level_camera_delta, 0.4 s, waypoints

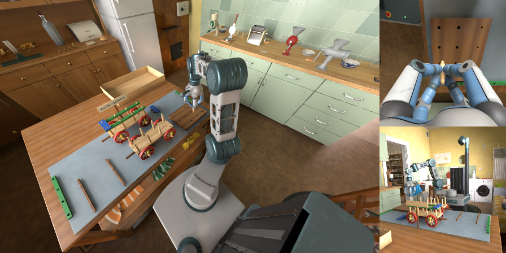R 26 554 615, 0 100 1, -5 -1 100, 7, tips 0 -14 156, 13 0 156, 0 12 156, -13 0 157. Base. Camera 1489, 0 79 62, 100 0 0

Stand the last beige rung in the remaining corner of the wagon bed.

R390480404499500500493t500512493i480500488m500480488r521500487
